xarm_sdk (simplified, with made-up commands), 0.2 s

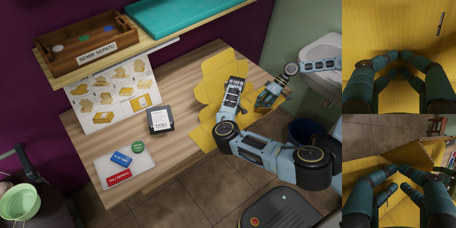R 461 -97 796, -1 71 -70, -1 70 71, 0, tips 19 -9 131, 19 6 130, -19 10 131, -19 -9 131. L 519 56 778, 3 0 -100, 0 100 0, 2, tips 19 10 131, 19 -8 131, -19 -9 131, -19 10 131. Base. Camera -1 688 1786, 54 -32 -78, -56 -82 -5
right.set_servo_cartesian([460.6, -96.7, 795.8, 134.8, 0.0, -179.1])
right.set_gripper_position(0)
right.move_thumb(18.6, -9.3, 131.1)
right.move_index(18.6, 6.5, 129.9)
right.move_middle(-18.6, 9.7, 131.1)
right.move_ring(-18.6, -9.3, 130.9)
left.set_servo_cartesian([518.6, 55.6, 778.2, 180.0, 1.5, -179.7])
left.set_gripper_position(17)
left.move_thumb(18.8, 10.0, 131.0)
left.move_index(18.6, -8.5, 130.9)
left.move_middle(-18.6, -9.2, 130.9)
left.move_ring(-18.6, 9.5, 131.0)
base.move(0.0, 0.0, 0.0)

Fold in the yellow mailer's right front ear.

right.set_servo_cartesian([464.9, -73.0, 785.8, 137.9, -0.1, -179.6])
right.set_gripper_position(26)
right.move_index(18.6, 10.8, 131.5)
right.move_middle(-18.6, 10.3, 131.5)
right.move_ring(-18.6, -9.6, 131.0)
left.set_servo_cartesian([519.0, 56.6, 764.9, 180.0, 2.5, -179.5])
left.set_gripper_position(121)
left.move_thumb(17.8, 14.9, 134.0)
left.move_index(18.6, -17.5, 133.9)
left.move_middle(-18.6, -9.8, 131.7)
left.move_ring(-18.6, 9.6, 131.7)
base.move(0.0, 0.1, 0.0)
